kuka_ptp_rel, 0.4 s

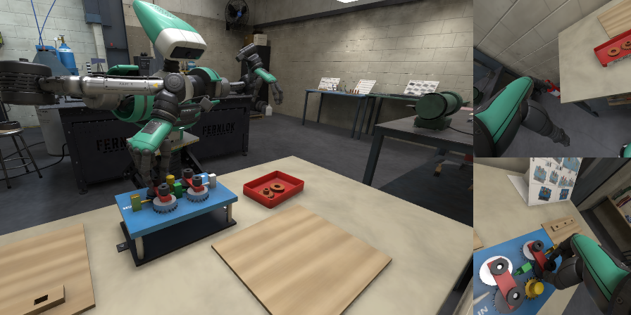R joints 144 77 -131 124 70 -110 121, 410 -398 135, -1 0 -100, 12 -99 0, 13, tips 15 28 124, 15 66 125, 6 45 63, -10 42 56, -22 42 51. L joints 91 77 -45 139 85 -97 57, 379 228 252, 1 0 -100, -100 0 -1, 96, tips 15 12 123, 21 -106 124, 4 -106 125, -13 -107 122, -28 -104 102. Torso joints 227. Base. Camera 822 -707 383, -49 79 -36, 84 54 3

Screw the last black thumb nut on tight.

R: PTP_REL {A1 -4.32, A2 22.22, A3 11.15, A4 8.08, A5 -8.06, A6 20.04, A7 -52.51}
R: GRIP(17.2)
R: SET_thumb({thumb_x -0.3, thumb_y -2.1, thumb_z 0.0})
R: SET_index({index_x -0.1, index_y 2.6, index_z 0.0})
R: SET_middle({middle_x 0.0, middle_y -1.1, middle_z 6.0})
R: SET_ring({ring_x 0.1, ring_y -0.6, ring_z 6.1})
R: SET_little({little_x 0.7, little_y -2.0, little_z 5.1})
L: PTP_REL {A1 0.13, A2 -0.06, A3 0.10, A4 -0.09, A5 0.11, A6 -0.13, A7 -0.04}
SET_torso({t1 -0.9})
